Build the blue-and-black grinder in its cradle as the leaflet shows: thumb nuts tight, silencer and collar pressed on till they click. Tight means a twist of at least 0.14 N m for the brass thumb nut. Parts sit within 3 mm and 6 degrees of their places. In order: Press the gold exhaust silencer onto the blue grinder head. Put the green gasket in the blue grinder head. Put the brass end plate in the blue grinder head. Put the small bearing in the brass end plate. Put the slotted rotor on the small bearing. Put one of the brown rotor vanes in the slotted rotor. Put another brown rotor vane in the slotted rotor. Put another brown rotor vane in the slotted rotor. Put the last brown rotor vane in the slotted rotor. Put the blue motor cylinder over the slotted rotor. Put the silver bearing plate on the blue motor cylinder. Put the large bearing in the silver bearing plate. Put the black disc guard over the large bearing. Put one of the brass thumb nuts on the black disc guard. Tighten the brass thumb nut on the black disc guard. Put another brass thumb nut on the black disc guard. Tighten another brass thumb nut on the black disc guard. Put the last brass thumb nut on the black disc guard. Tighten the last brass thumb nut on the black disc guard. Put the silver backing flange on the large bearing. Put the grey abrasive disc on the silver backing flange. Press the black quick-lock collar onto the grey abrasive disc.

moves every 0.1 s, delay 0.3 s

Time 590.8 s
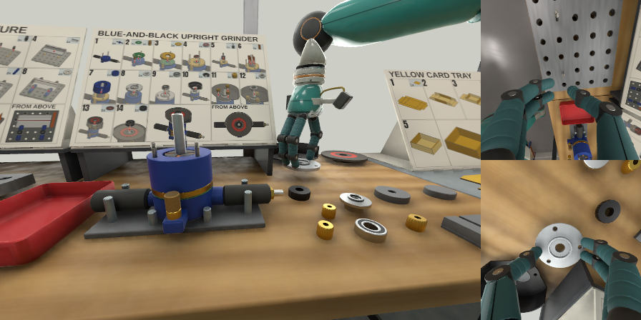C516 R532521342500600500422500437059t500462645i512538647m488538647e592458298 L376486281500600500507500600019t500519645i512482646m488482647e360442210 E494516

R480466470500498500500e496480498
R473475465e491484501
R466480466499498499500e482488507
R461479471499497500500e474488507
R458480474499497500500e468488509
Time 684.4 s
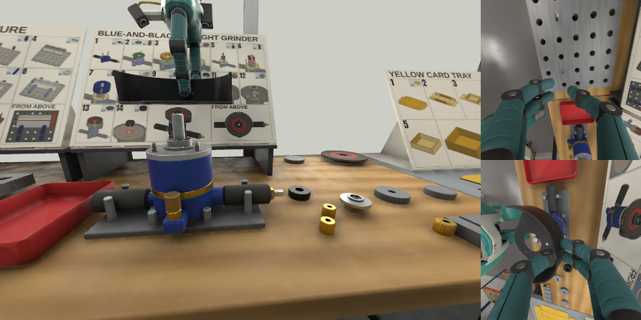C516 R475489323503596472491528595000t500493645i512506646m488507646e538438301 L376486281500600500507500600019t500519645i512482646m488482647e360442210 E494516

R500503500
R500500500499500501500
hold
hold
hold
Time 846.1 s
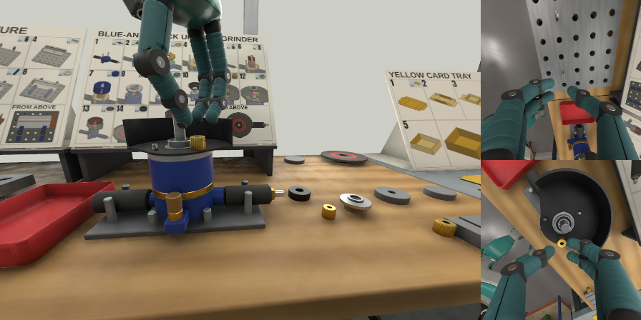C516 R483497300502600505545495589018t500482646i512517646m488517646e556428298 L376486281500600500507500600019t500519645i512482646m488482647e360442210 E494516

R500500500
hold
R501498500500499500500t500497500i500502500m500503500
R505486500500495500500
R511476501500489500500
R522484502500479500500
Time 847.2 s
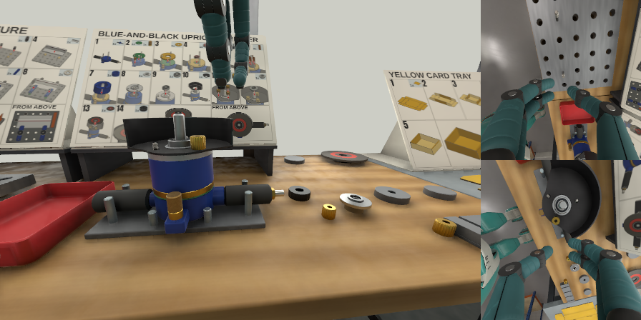C516 R493486301500600505516495599023t500479646i512519646m488519646e567426296 L376486281500600500507500600019t500519645i512482646m488482647e360442210 E494516

R537520502499464500500e538519491
R537521502499465500500e537518488
R535526503500467500500
R531531503500470500500
R523535501500477499500
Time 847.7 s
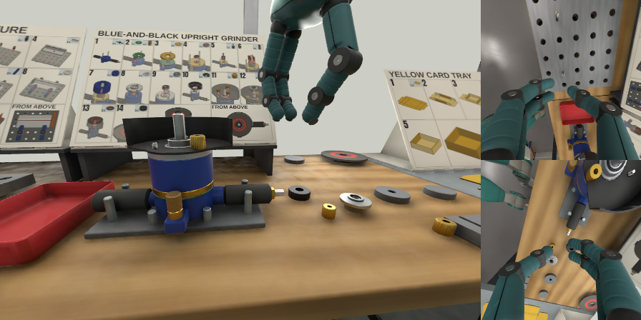C516 R513496302497600504451495587023t500479646i512519646m488519646e589436293 L376486281500600500507500600019t500519645i512482646m488482647e360442210 E494516

R516535501500484499500
R508532500500491500500
R504526500
R501516500500499500500
R500507500
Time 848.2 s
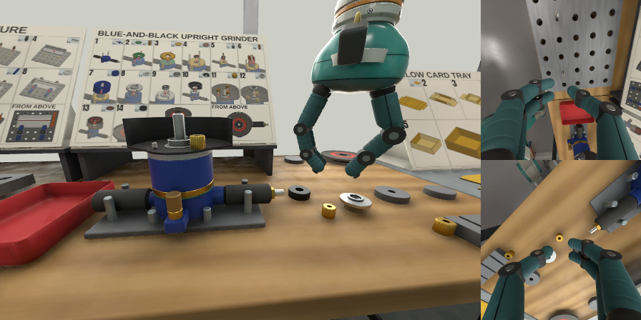C516 R529515303497600502415496552023t500479646i512519646m488519646e603446288 L376486281500600500507500600019t500519645i512482646m488482647e360442210 E494516

R500502500
hold
hold
R500511500
R500520500e499508503
R500520499e498506503
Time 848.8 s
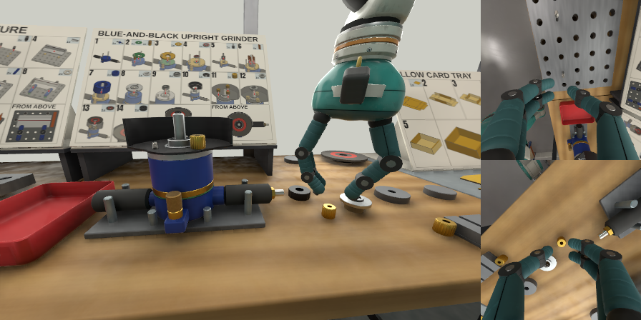C516 R529521303496600502414496550023t500479646i512519646m488519646e604450289 L376486281500600500507500600019t500519645i512482646m488482647e360442210 E494516

R500515499
R500508500
hold
R500500500
hold
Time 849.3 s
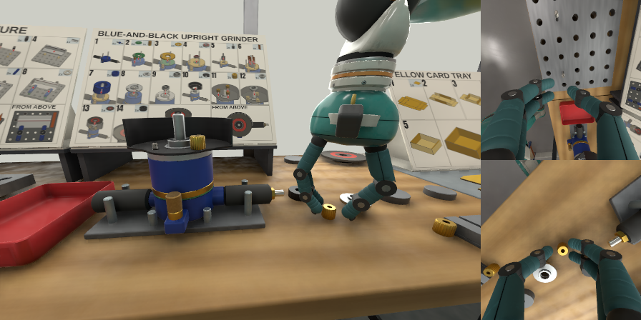C516 R530529303497600502414496551023t500479646i512519646m488519646e603454290 L376486281500600500507500600019t500519645i512482646m488482647e360442210 E494516

Rt500504500i500496500m500496500
Rt500505500m500495500
Rt500505500i500496500
Rt500505500i500495500m500495500
Rt500505500m500495500
Rt500505500i500495500m500495500
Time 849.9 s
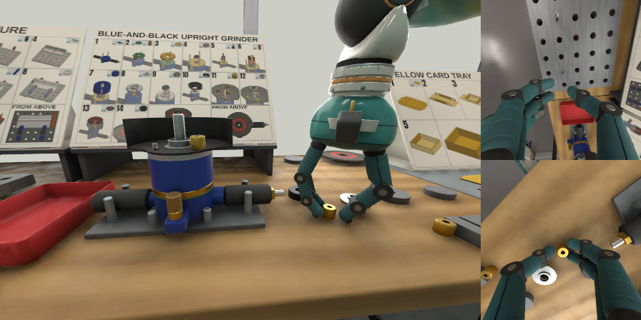C516 R529530303497600502414496551017t500483646i512516646m488516646e603454290 L376486281500600500507500600019t500519645i512482646m488482647e360442210 E494516

Rt500500499i500495500m500500499
Rt500502499i500499500m500498499
Rt500508497i500496498m500494498
Rt500514494i500493496m500490496
Rt500513495m500490497
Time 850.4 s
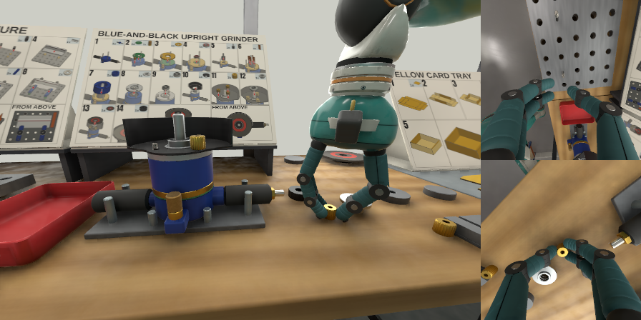C516 R530530303497600502414496551010t500485646i512512647m488514647e603454290 L376486281500600500507500600019t500519645i512482646m488482647e360442210 E494516

Rm500490496
hold
R500499500
R500494500
R500488500
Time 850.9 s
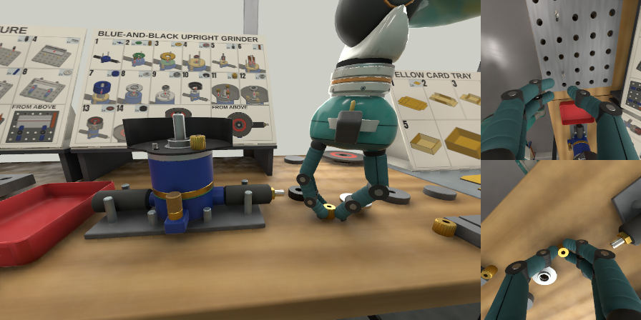C516 R530530303497600502414496551007t500488645i512511646m488513647e603454290 L376486281500600500507500600019t500519645i512482646m488482647e360442210 E494516

R500484500
R500482501
R500488500
hold
hold
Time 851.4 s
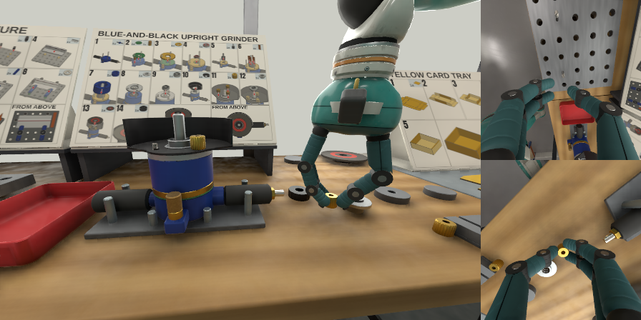C516 R530525303496600502414496551007t500488645i512511646m488513647e603452289 L376486281500600500507500600019t500519645i512482646m488482647e360442210 E494516

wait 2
R499485501500499500500
R498469501500497500500
R494458500500491500500
R489454500500484500500e490479500
R483457499500476500500i500492497m500489496
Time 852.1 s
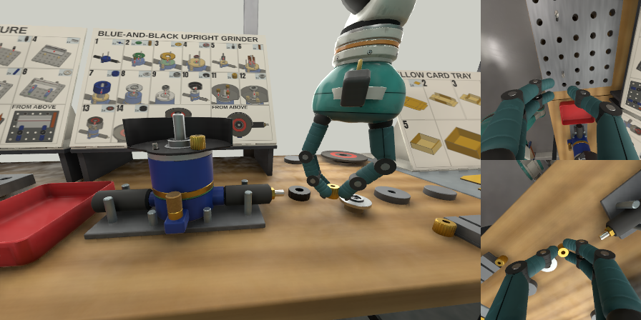C516 R529520303496600502414496550007t500488645i512511646m488513647e604449289 L376486281500600500507500600019t500519645i512482646m488482647e360442210 E494516

R479464499500469500500t500512495m500488496
R478473499500467500500
R477481499499466499500
R477486499500466500500e476496512
R477490499500466500500e477497511
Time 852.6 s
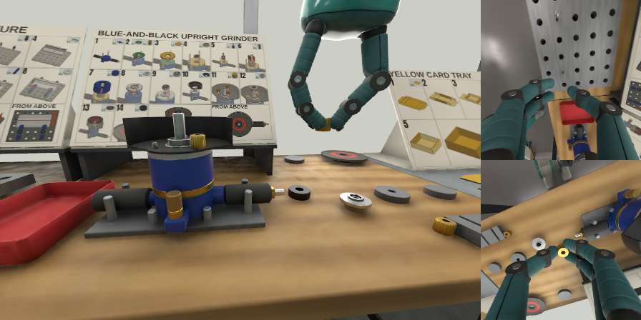C516 R523499303495600501403495523007t500488645i512511646m488513647e598440290 L376486281500600500507500600019t500519645i512482646m488482647e360442210 E494516

R477492499500466500500e477499511
R477494499500467501500
R477496499500467501500
R477499499500466500500
R477499499500466500500
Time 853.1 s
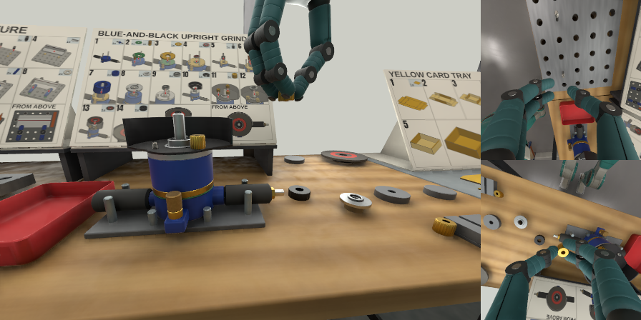C516 R509490302497600498412496453007t500488645i512511646m488513647e585439296 L376486281500600500507500600019t500519645i512482646m488482647e360442210 E494516

R477499499500466501500e476503507
R477500498500466500500
R477500498500466500500t500513494i500491496m500487494
R477499499500466501500t500515494i500489496m500486494
R477500499501467501500
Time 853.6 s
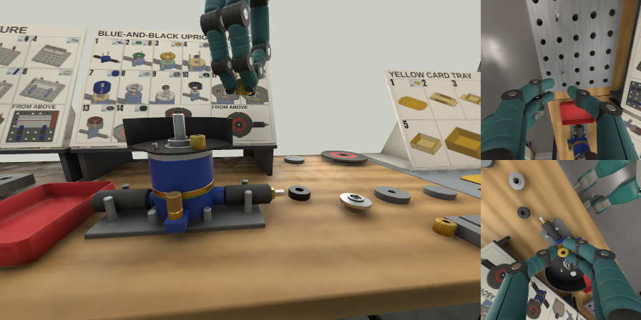C516 R497488302498600496457495410007t500488645i512511646m488513647e572441302 L376486281500600500507500600019t500519645i512482646m488482647e360442210 E494516

R477500498501467501500t500515493i500490496e474502502
R477500498500466500500e474502501
R477500499500466500500e472502500
R477501499500466500500
R477501498500466501500
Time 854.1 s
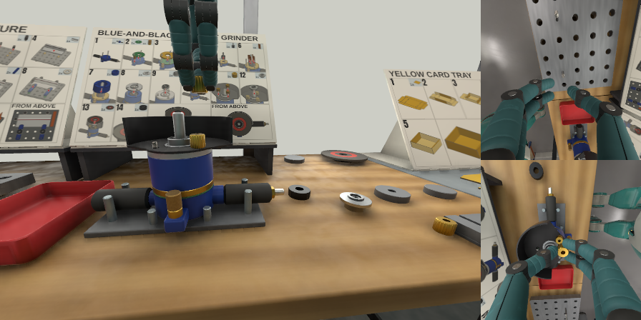C516 R484488301501600496519496402006t500488645i512510646m488512647e557444305 L376486281500600500507500600019t500519645i512482646m488482647e360442210 E494516

R479505498500468501500
R487512499500480500500
R495519499500493500500
R499515500
R500507500
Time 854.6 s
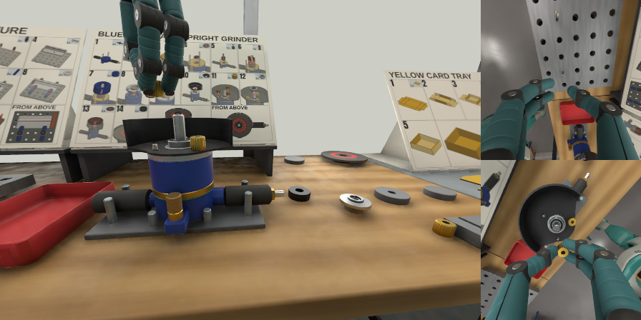C516 R472490300503600497574496433006t500488645i512510646m488512647e543447305 L376487281500600500507500600019t500519645i512482646m488482647e360442210 E494516

hold
hold
R500500500500499500500
hold
hold
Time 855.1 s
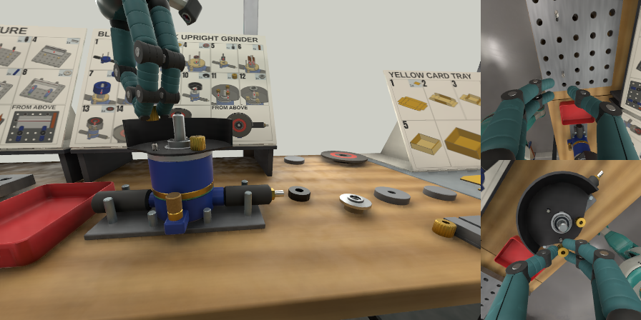C516 R471496300503600497578496438006t500488645i512510646m488512647e542451305 L376486281500600500507500600019t500519645i512482646m488482647e360442210 E494516

hold
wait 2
R501507501
R501514502e502504501
R500515502
R500512501500500501500
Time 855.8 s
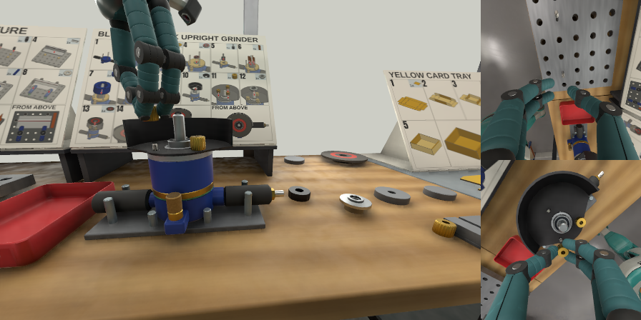C516 R471496300503600497579496438006t500488645i512510646m488512647e542451305 L376486281500600500507500600019t500519645i512482646m488482647e360442210 E494516

R500509500
R501506501
hold
R500501500
hold
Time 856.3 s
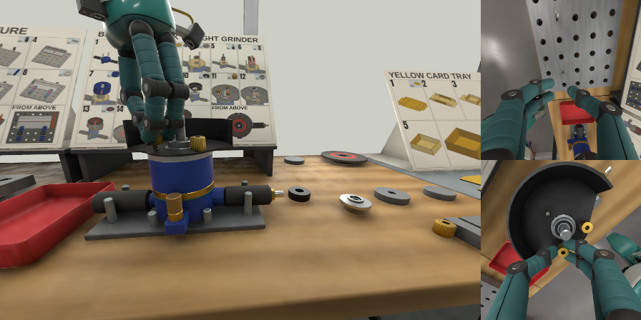C516 R471503301503600497578496438006t500488645i512510646m488512647e543454306 L376487281500600500507500600019t500519645i512482646m488482647e360442210 E494516

hold
R500501500500514500500
R501501500500528500500
R502501500500533500500
R502500500500534500500e504494500
R502500500500534499500
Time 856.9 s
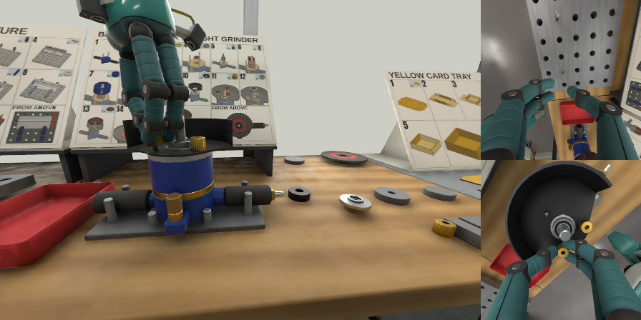C516 R471503301503600497577496436006t500488645i512510646m488512647e543454306 L376487281500600500507500600019t500519645i512482646m488482647e360442210 E494516

R502499500500533499500
R502499499500533500500m500485493
R502500499500531500500
R501500499500519500500
R501500499
